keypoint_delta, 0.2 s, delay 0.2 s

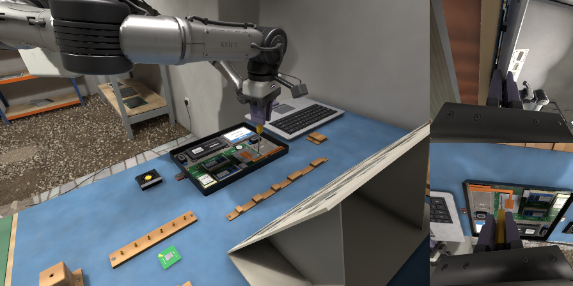R 101 267 529, 0 100 0, -65 0 -76, 16. L 219 394 877, 55 0 -83, 0 -100 0, 5. Base. Camera 406, -4 54 84, 100 7 0

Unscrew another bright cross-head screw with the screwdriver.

R498500500495501469502500528 L500500500500504500500495500 B500500500
